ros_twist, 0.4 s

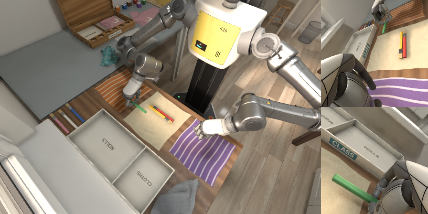R 563 -147 61, 0 0 -100, 100 -3 0, 1, tips 18 39 122, 19 64 124, 7 48 70, -11 46 61. L 497 240 113, 0 0 -100, -58 82 0, 9, tips 17 -32 123, 18 -69 124, 7 -47 80, -11 -44 71. Base. Camera 881 251 774, -46 -32 -83, -64 77 6

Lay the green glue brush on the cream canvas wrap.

right_twist: {linear: {x: -0.079, y: 0.161, z: -0.013}, angular: {x: -0.01, y: -0.01, z: 0.02}}
right_gripper: {position: 0.000}
right_thumb: {thumb_x: 0.000, thumb_y: 0.000, thumb_z: 0.000}
right_index: {index_x: 0.000, index_y: 0.000, index_z: 0.000}
right_middle: {middle_x: 0.000, middle_y: 0.000, middle_z: 0.000}
right_ring: {ring_x: 0.000, ring_y: 0.000, ring_z: 0.000}
left_twist: {linear: {x: 0.000, y: 0.001, z: 0.000}, angular: {x: 0.00, y: 0.00, z: 0.00}}
left_gripper: {position: 0.009}
left_thumb: {thumb_x: 0.000, thumb_y: 0.000, thumb_z: 0.000}
left_index: {index_x: 0.000, index_y: 0.000, index_z: 0.000}
left_middle: {middle_x: 0.000, middle_y: 0.000, middle_z: 0.000}
left_ring: {ring_x: 0.000, ring_y: 0.000, ring_z: 0.000}
cmd_vel: {linear: {x: 0.000, y: 0.000}, angular: {z: 0.000}}
